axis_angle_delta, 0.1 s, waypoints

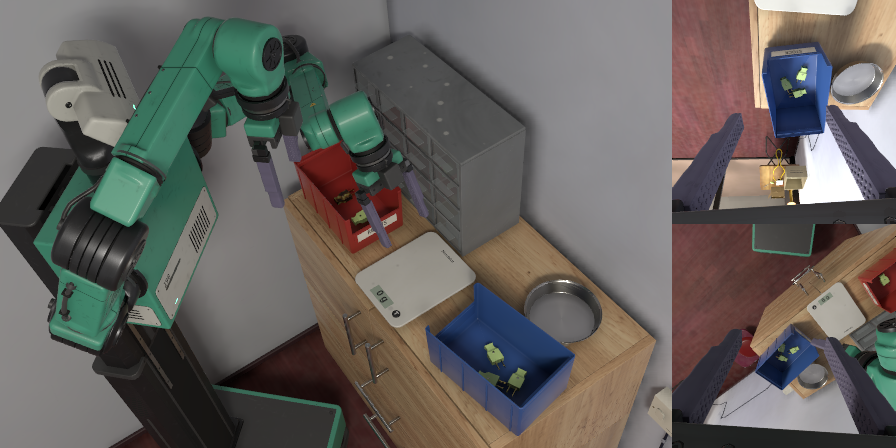R 330 28 579, 0 0 -100, 0 100 0, 80. L 464 153 333, 32 -20 -93, 58 81 2, 80. Camera 685 -655 1356, -26 59 -76, 96 23 -14

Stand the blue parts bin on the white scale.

right position: 0.0 0.0 0.0; rotation: 0.58 -0.80 -0.15 0.1
left position: 0.7 -0.9 -1.0; rotation: -0.52 0.77 0.36 0.2; gripper: 5.0
